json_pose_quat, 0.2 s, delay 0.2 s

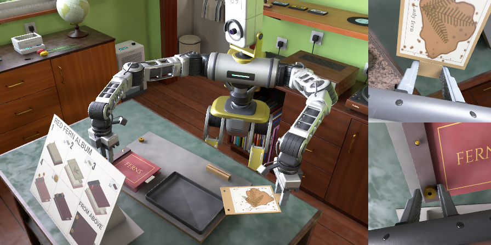R 559 -423 904, 0 0 -100, 38 92 0, 30. L 603 211 926, 0 0 -100, -95 -33 0, 39. Base. Camera 1417 113 1718, -80 -22 -56, -27 96 1
{"right": {"position": [0.559, -0.423, 0.904], "rotation": [0.000, 0.195, 0.981, 0.001], "gripper": 0.030}, "left": {"position": [0.603, 0.211, 0.926], "rotation": [0.001, 0.814, -0.580, 0.000], "gripper": 0.039}, "base": [0.000, 0.000, 0.000]}

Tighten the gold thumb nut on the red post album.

{"right": {"rotation": [0.000, 0.206, 0.979, 0.002], "gripper": 0.017}, "left": {"rotation": [0.001, 0.814, -0.580, 0.001], "gripper": 0.030}}
